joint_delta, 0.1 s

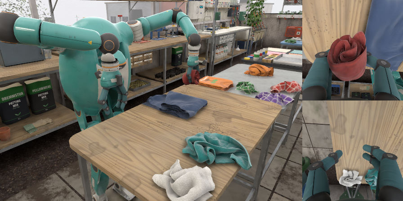R joints 98 70 -87 110 100 -78 -41, 434 -223 975, 0 0 -100, -17 99 0, 49, tips 0 -34 145, 12 33 147, -12 33 146. L joints 89 102 -99 120 -86 65 -49, 341 418 916, 0 1 -100, 12 -99 -1, 22, tips 0 20 145, 12 -19 147, -12 -20 147. Torso joints 483. Base. Camera 1054 -641 1317, -65 65 -39, 71 71 -1

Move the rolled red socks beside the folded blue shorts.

R500500500500500500500501t500500500i500500500m500499500 L478530494484503483444498t500499500i500501500m500501500
